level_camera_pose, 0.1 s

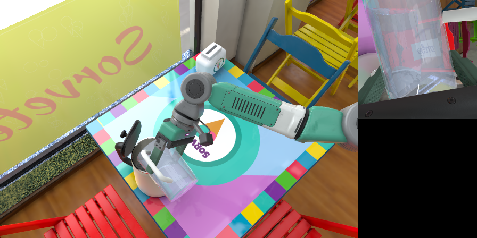R -67 645 261, -43 71 -56, -51 -70 -50, 95. Base. Camera 1677, -4 85 53, 100 4 0
R483661315457571444449430450095 B500500500

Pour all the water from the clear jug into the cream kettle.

R483661316460570440446430454082
